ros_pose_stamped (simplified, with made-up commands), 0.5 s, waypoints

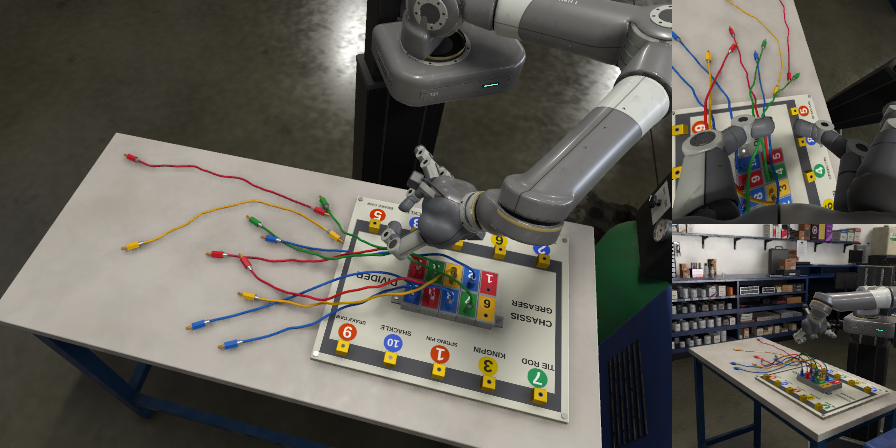R 431 -188 186, -56 -42 -71, -73 66 19, 22, tips 0 -24 158, 30 124 157, 0 22 160, -30 124 157. Base. Camera 910 -408 919, -55 12 -83, 22 97 0
pose: {position: {x: 0.4306, y: -0.1883, z: 0.1858}, orientation: {x: 0.408, y: -0.831, z: 0.067, w: 0.373}}
gripper: {position: 0.0225}
thumb: {thumb_x: 0.0000, thumb_y: -0.0239, thumb_z: 0.1583}
index: {index_x: 0.0303, index_y: 0.1244, index_z: 0.1569}
middle: {middle_x: 0.0000, middle_y: 0.0219, middle_z: 0.1600}
ring: {ring_x: -0.0303, ring_y: 0.1243, ring_z: 0.1567}
base: {forward: 0.0000, left: 0.0000, turn_left: 0.000}

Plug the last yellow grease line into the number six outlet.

pose: {position: {x: 0.3442, y: -0.2646, z: 0.1623}, orientation: {x: 0.295, y: -0.948, z: -0.045, w: 0.107}}
gripper: {position: 0.0224}
thumb: {thumb_x: 0.0000, thumb_y: -0.0243, thumb_z: 0.1579}
index: {index_x: 0.0303, index_y: 0.1246, index_z: 0.1567}
middle: {middle_x: 0.0000, middle_y: 0.0221, middle_z: 0.1599}
ring: {ring_x: -0.0303, ring_y: 0.1244, ring_z: 0.1566}
